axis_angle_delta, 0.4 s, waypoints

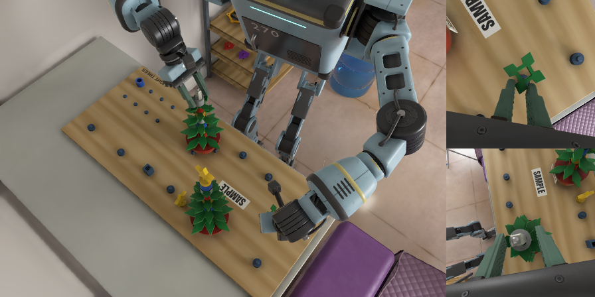R 443 -88 253, 8 49 -87, 98 -17 -1, 43. L 590 243 84, -24 -18 -95, -58 81 -1, 17. Base. Camera 924 277 1007, -43 -26 -86, -51 86 -1

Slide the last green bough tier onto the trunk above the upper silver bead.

right position: -0.5 -2.1 1.0; rotation: -0.06 -0.16 0.98 0.4
left position: -3.1 -6.5 7.0; rotation: 0.02 0.99 0.10 0.2; gripper: 0.8
base: 0.0 0.0 0.0
